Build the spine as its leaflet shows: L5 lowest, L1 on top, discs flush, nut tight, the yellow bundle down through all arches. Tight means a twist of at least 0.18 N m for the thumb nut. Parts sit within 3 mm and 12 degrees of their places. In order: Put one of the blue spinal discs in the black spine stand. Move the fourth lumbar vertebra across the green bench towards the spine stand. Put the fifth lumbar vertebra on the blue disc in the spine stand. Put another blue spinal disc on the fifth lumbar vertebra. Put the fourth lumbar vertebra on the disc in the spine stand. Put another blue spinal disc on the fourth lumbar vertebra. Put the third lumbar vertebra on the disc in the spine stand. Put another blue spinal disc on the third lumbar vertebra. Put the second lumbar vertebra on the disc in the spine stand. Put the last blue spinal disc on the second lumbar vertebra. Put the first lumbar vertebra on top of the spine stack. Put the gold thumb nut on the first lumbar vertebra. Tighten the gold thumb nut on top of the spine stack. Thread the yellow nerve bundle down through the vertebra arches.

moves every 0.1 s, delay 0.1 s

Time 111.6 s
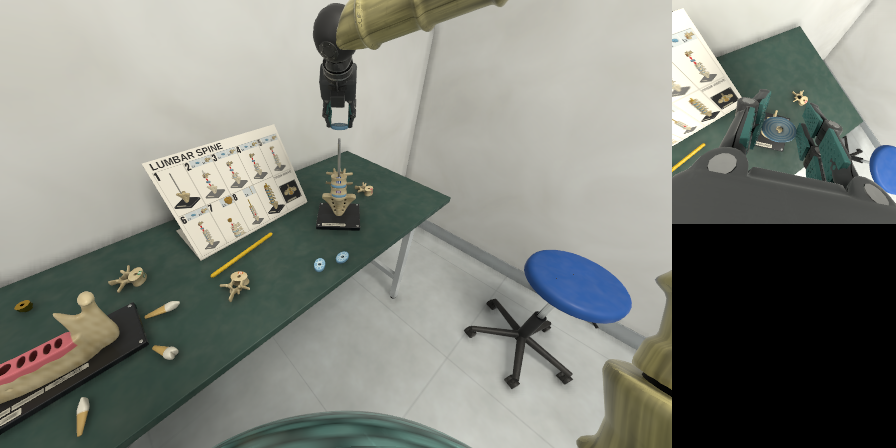C540 R505553432504580559600500493045e590478321 E494540

R500513498
R500511499e502504504
R500512499
R500518500
R499524500
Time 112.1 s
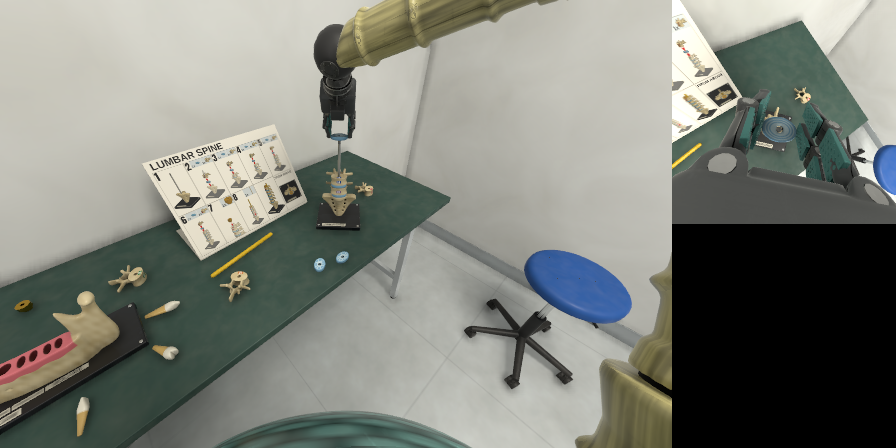C540 R505561431504580559600500493045e590479322 E494540

R499532500e497507509
R500539500e497509512
R500541500e495509513
R499537499e494508512
R499529499
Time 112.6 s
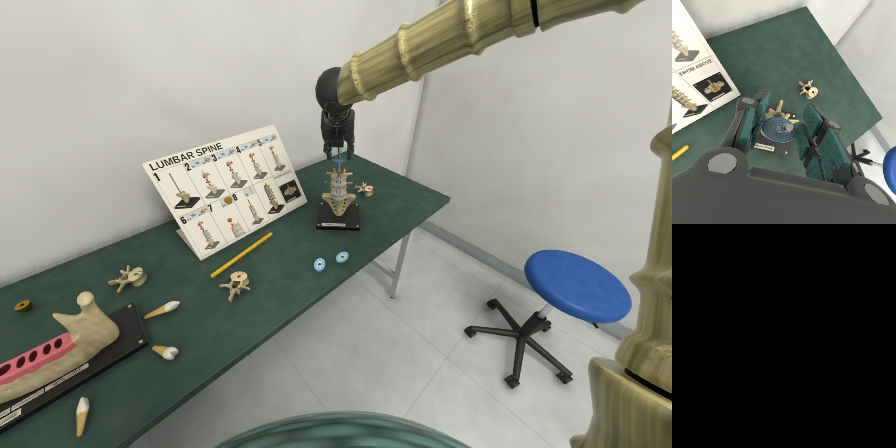C540 R505577431504580559600500493045e587483328 E494540

R500521500
R500513499
R499508499
R500504500
hold
